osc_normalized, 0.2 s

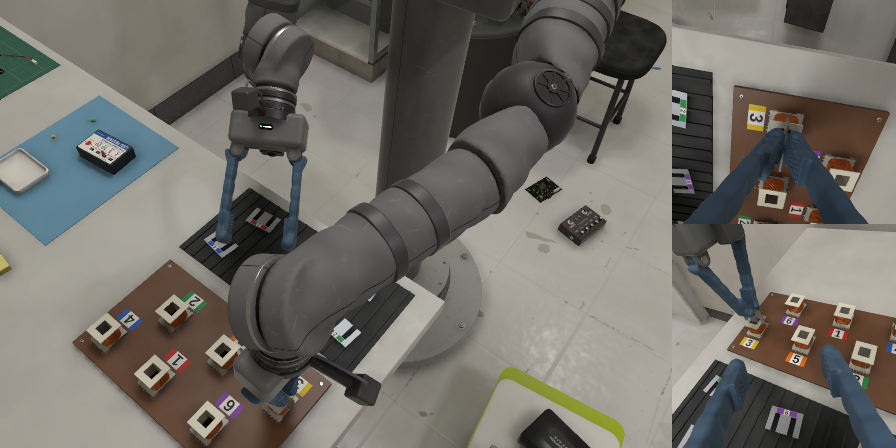R 571 16 134, 77 34 -55, 41 -91 0, 70. L 708 142 67, -4 -13 -99, 99 -13 -2, 1. Camera 911 341 748, -53 -31 -79, -52 86 0

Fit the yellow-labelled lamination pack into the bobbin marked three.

[0.000, 0.001, 0.000, 0.000, 0.000, 0.000, -0.12, 0.000, -0.015, -0.020, 0.092, -0.020, 0.001, 1.00]
